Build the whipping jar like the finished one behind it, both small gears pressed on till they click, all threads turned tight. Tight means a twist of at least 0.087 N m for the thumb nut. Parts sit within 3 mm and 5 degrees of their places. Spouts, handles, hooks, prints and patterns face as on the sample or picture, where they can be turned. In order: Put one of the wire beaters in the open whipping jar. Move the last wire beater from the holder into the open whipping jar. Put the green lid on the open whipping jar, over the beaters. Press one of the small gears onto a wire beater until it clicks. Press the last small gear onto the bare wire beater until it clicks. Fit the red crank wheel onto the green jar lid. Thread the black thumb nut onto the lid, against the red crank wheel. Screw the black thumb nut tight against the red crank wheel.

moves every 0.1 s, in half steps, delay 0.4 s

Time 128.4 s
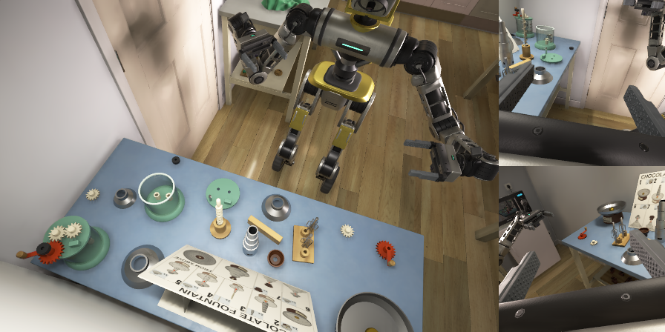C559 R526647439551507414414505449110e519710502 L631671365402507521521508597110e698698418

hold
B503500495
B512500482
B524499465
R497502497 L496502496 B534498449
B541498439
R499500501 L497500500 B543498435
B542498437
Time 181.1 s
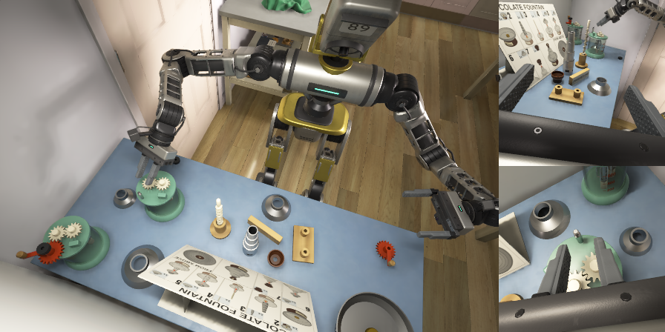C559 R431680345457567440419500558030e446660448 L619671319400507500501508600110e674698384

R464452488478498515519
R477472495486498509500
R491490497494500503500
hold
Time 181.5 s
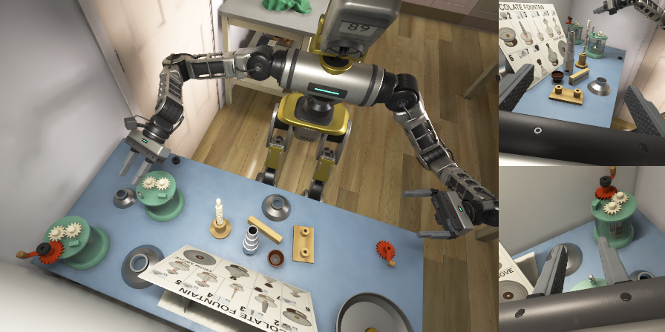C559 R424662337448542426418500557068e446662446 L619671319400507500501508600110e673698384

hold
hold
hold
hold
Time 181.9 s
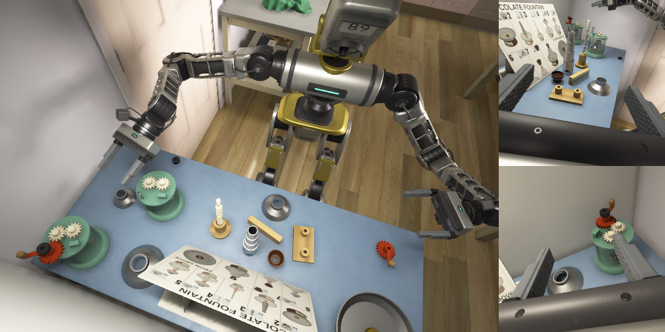C559 R420657336446532422418500557072e446662447 L619671319400507500501508600110e673698384

R500502500
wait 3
B500500504
B500500517
B500500534
R501500499 L503500500 B500500549
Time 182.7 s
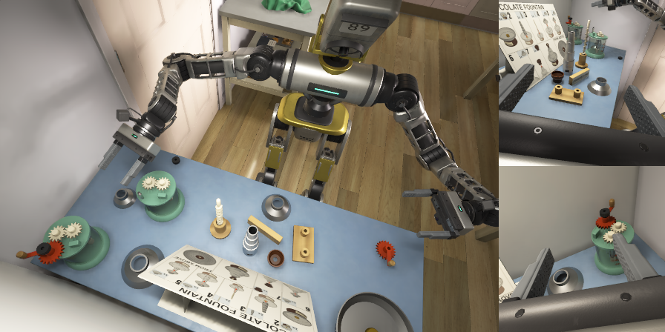C559 R420657336446533422418500557072e446662447 L619671319400507500501508600110e673698384

R503500497 B500500559
B500500564
L501502501 B500500563
B500500557
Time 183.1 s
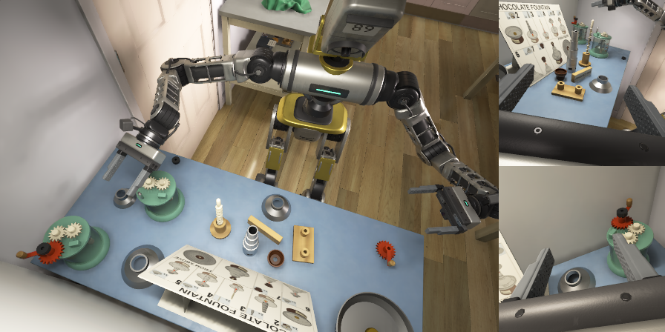C559 R430657322454533417413500549072e446662435 L630671323401507491492508599110e678698393

B500500545
L499500499 B500500529
R499500501 B500500512
R497500503 L497498497
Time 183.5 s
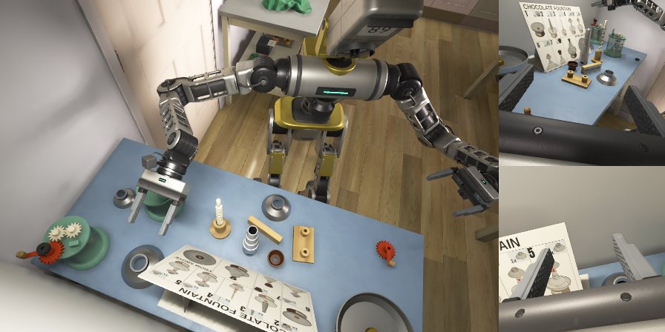C559 R454657296470533410405500532072e448662410 L650672336404507473473508596110e684698413

R497500503
hold
hold
hold
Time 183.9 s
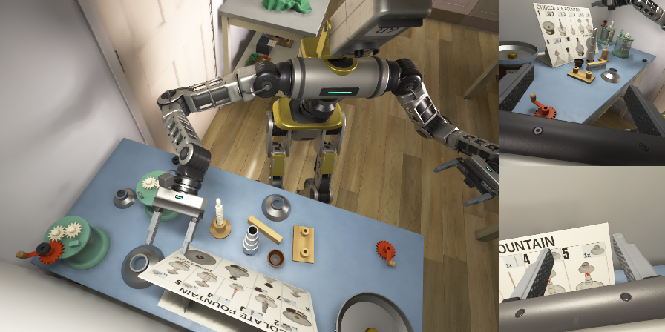C559 R461657290475532409404500527072e449662404 L655671340406507468468508594110e685698419

R523502499503494500500
R550506500504488498500
R579512500507482498500
R600514498508478500500
R610516499510476498500
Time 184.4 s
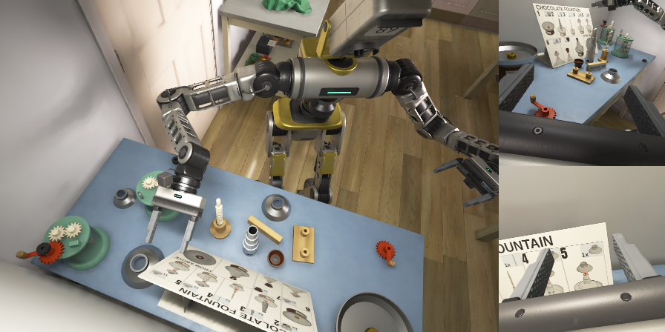C559 R461657290475533409403500526072e449662404 L655671339406507468468508594110e685698419

R613520499510474498500
R615524501510474501500
R613526502510474501500
R613528502511472500500
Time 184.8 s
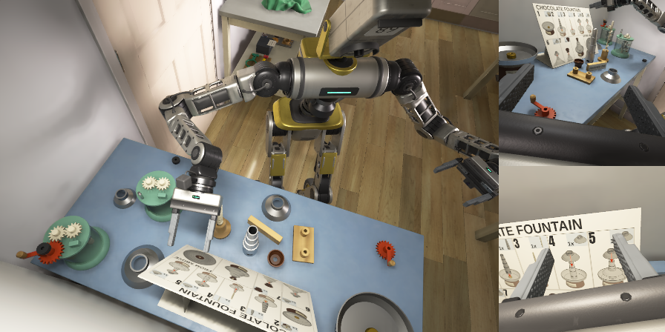C559 R480660290489538408401500512072e453668397 L655671339406507468468508594110e685698419

R610530502511472500500
R610530502510474501500
R609532504510474501500
R609534504509474503500
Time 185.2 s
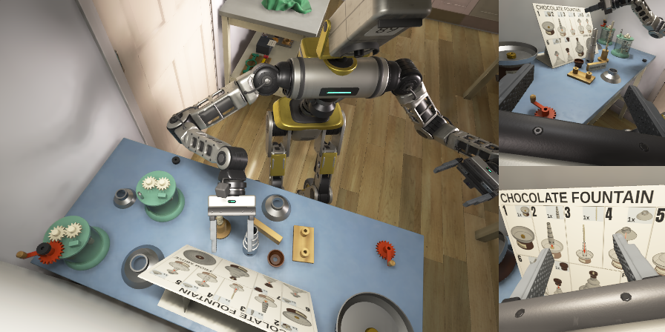C559 R505665290507545411400500492072e460675386 L655671339406507468468508594110e685698419

R609534504509474503500
R609534504509474503500
R608536505510474504500
R606536506510474504500
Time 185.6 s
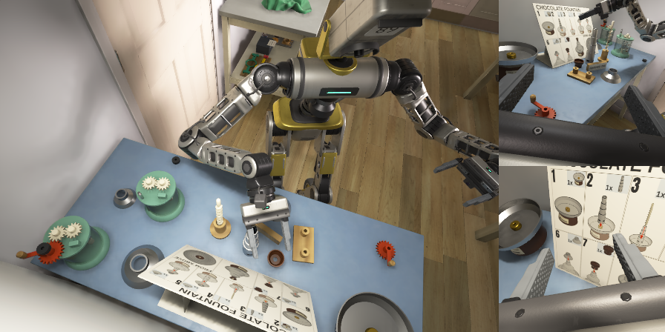C559 R529672291523552418404500473072e470680375 L655671339406507468468508594110e685698419

R606536506509474505500
R606536506509474505500
R606536506509474505500
R605538505509474505500
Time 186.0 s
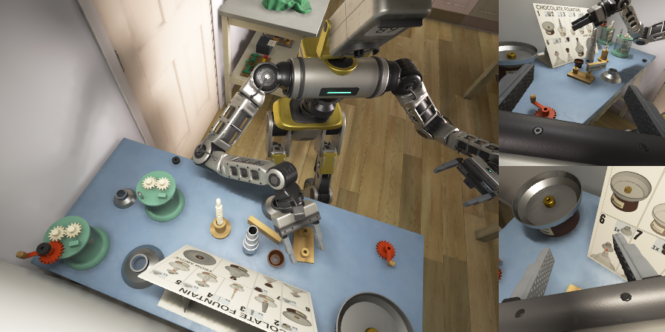C559 R553680291537559428411500454072e483684366 L655671339406507468468508594110e685698419

R605538505506474505500
R604538507506474505500
R604538507507474507500
R604536507507474507500
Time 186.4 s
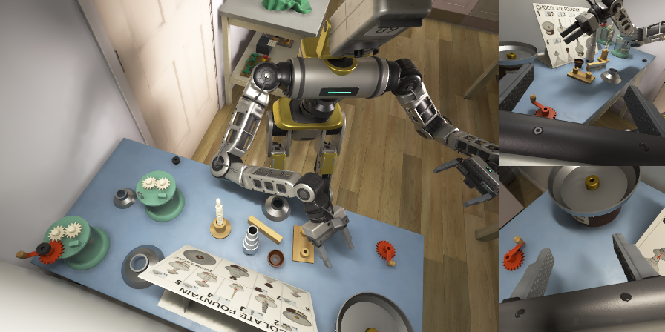C559 R577688293547565441422500438072e498685359 L655671339406507468468508594110e685698419

R604536507506474508500
R598536507504476507500
R588532506504478507500
R567524505503484506500
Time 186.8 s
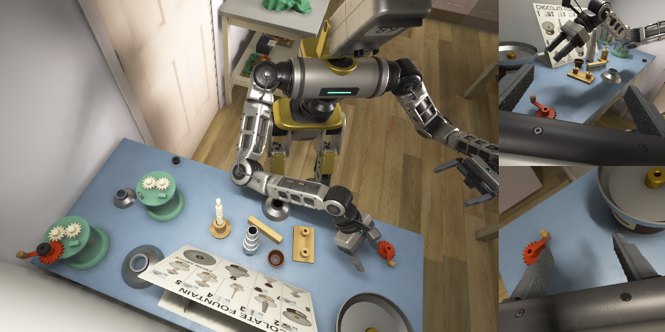C559 R600697294554570455436500423072e515683354 L655671339406507468468508594110e685698419

R544514503502490504500
R521508501501494501500
R507502498
hold
